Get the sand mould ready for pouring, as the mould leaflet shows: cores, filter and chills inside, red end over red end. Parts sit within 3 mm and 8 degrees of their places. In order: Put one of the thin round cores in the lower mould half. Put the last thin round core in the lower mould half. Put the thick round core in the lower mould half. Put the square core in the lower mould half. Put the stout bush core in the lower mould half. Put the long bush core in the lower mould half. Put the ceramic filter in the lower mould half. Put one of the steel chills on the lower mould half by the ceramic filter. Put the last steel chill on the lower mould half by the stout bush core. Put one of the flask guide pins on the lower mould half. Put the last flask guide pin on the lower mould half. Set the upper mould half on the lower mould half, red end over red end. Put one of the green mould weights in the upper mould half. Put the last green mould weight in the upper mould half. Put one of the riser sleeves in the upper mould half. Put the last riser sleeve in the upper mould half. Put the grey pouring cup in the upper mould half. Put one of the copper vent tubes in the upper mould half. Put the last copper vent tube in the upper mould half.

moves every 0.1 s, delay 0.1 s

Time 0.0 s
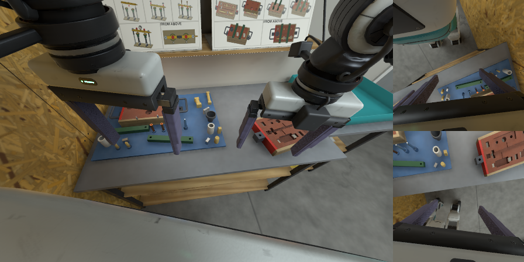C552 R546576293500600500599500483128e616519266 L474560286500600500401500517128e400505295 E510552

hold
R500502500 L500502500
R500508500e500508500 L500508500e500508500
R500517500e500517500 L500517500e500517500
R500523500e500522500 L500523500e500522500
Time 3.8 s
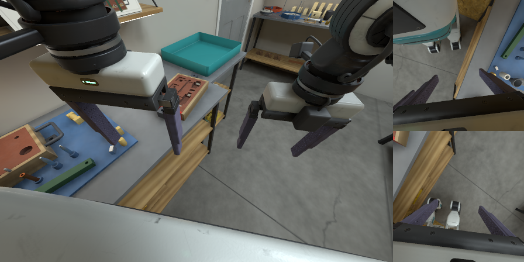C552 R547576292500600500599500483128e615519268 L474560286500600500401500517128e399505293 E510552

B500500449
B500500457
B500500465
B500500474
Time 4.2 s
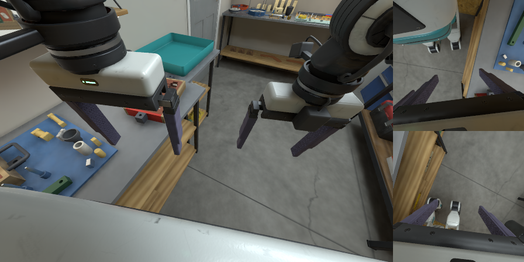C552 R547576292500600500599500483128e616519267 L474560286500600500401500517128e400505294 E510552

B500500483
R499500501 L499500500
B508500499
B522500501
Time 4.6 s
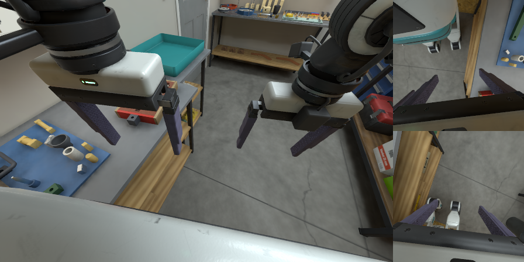C552 R546576293500600500599500483128e616519266 L474560286500600500401500517128e401505296 E510552

B537500500
B548500500
B553500500
B552500500
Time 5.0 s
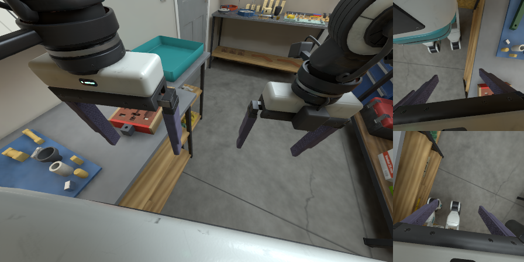C552 R546576293500600500599500483128e616519263 L474560286500600500401500517128e400505293 E510552

B545500499
B533500499
B517500500
B503500505
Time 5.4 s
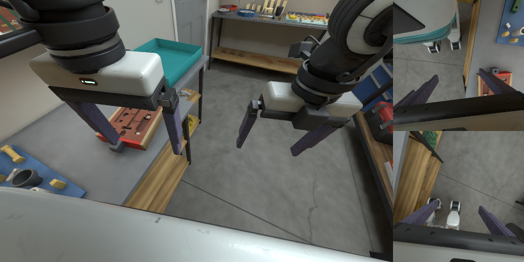C553 R546576292500600500599500483128e616519264 L474560285500600500401500517128e400505294 E510553

B498500517
B498500532
L499501501 B500500547
R499500501 B501500558
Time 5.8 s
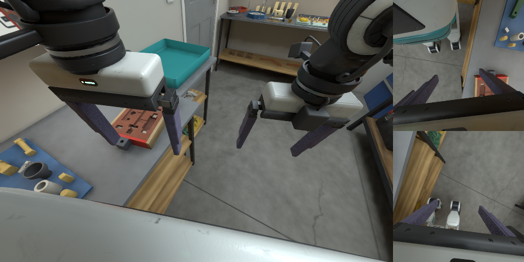C552 R546576293500600500599500483128e617519264 L474560286500600500401500517128e402505297 E510552

B501500566
R499500500 B500500569
B500500568
R500500500 B500500562
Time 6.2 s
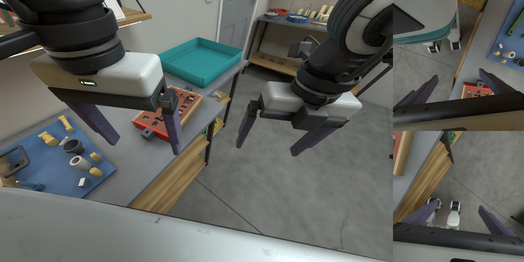C552 R546576293500600500599500483128e617519263 L474560285500600500401500517128e403506298 E510552

L500500500 B500500553
B500500541
B500500527
R501500500 B500500511
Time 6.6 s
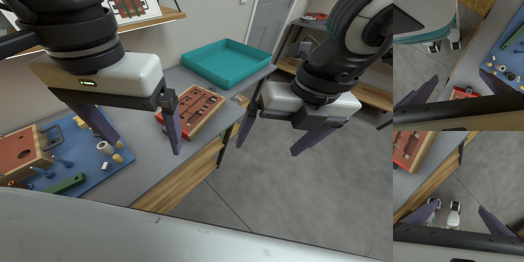C552 R546576293500600500599500483128e616519265 L474560286500600500401500517128e401506296 E510552

L501500500
R501500499
hold
R500500500
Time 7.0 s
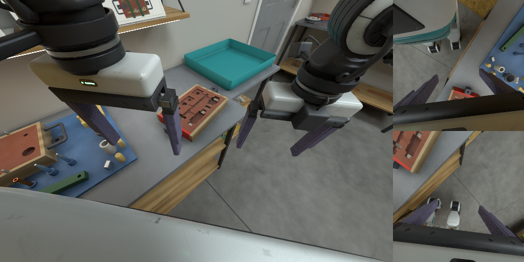C552 R546576292500600500599500483128e616519266 L474560286500600500401500517128e400506295 E510552

hold
hold
E508499
E531495
E564490
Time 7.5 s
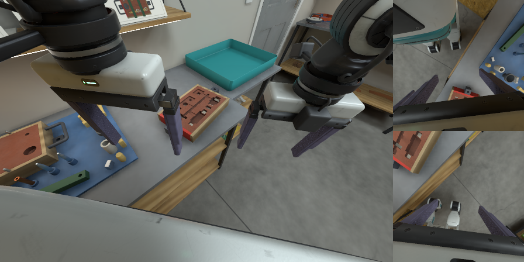C552 R548576292500600500598500481128e617519264 L475560286500600500402500518128e402506297 E511552

E596484
E616481
E619481
E604483
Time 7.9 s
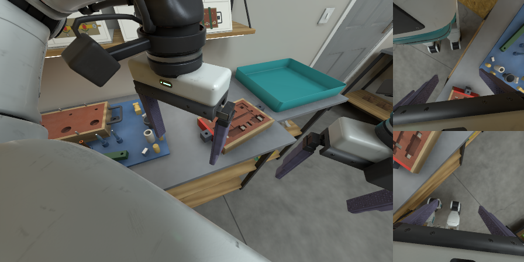C548 R568578267500600500583500444128e621521215 L499562291500600500417500555128e436507330 E534549

E574488
hold
hold
hold
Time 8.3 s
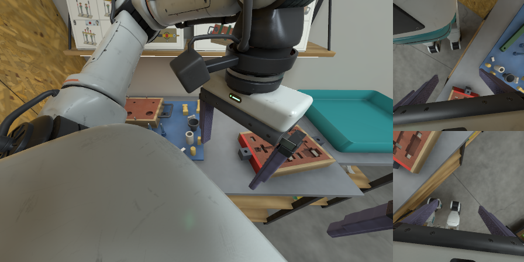C545 R576579244500600500562500421128e610522178 L518563288500600500438500578128e470508344 E552546

hold
hold
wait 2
L501491501500496500460
L503483503499492501460
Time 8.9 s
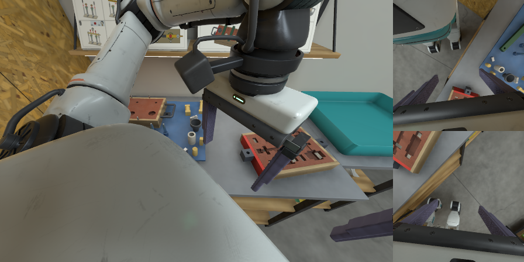C545 R577579243500600500561500421128e610522177 L518562288500600500438500579128e471508345 E552546

L506481509499485501460
L508485518498478502460
L507498532498474502460
L504512544498473501460e473515508
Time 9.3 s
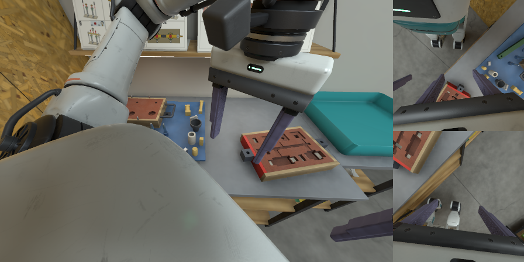C545 R577579244500600500561500421128e610522177 L521555294498600497420500560087e469506344 E552546

L493518545498472501460
L481516538499471501467
L469511529500471500500
L461507521500470500500
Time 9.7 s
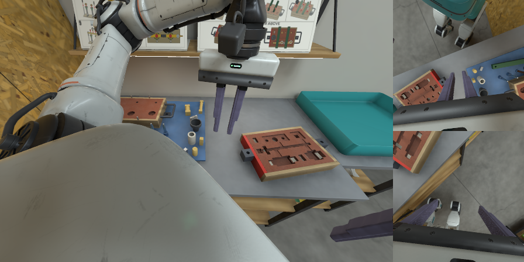C545 R577579243500600500561500421128e610522176 L516562311498600493402500520023e455514347 E552546

L458506518499469500500
L458506518499470500500
L458505518499470500500
L457505518499469501500
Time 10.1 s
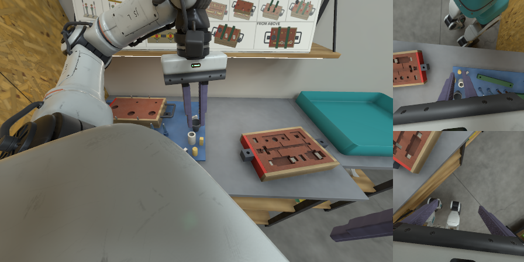C545 R577579243500600500561500421128e610522176 L498565320503600492403501474023e432524345 E552546

L457505519499469501500
L460505518499471500500
L469504514499478500500
Re500500500 L478503510500484501500e480508482
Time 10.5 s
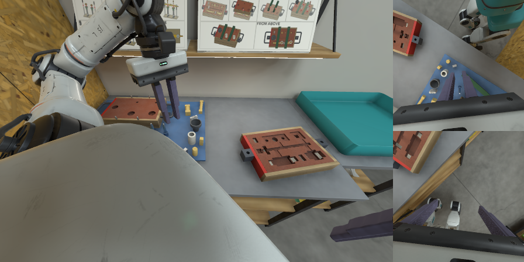C545 R577579243500600500561500421128e610522176 L480567327508599492424501435023e412537335 E552546

L482502508500487501500e483501484
L482502508500488501500e483502484
L481502510500487500500e483503482
L472504513500480499500e475501469
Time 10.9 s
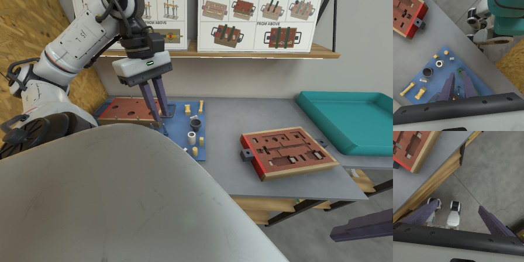C545 R577579243500600500561500421128e610522177 L472568331509599493439500421023e403540327 E552546

L462505517500472499500e467496455
L457505519500469499500e468488449
L458505519500470499500e474481447
L458505520500470499500e480473448
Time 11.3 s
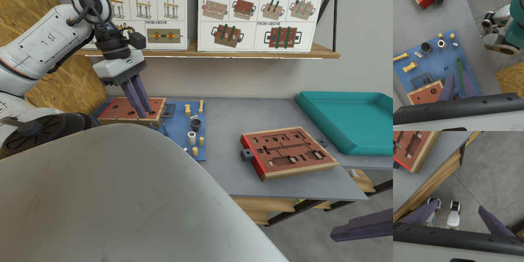C545 R577579243500600500561500421128e610522177 L456570338513599497476500403023e391538309 E552546

L457505520500469499500e487479456
L457505520501469499500e492489465
L456507520501470500500e495495473
L453510520500470502500e497497481
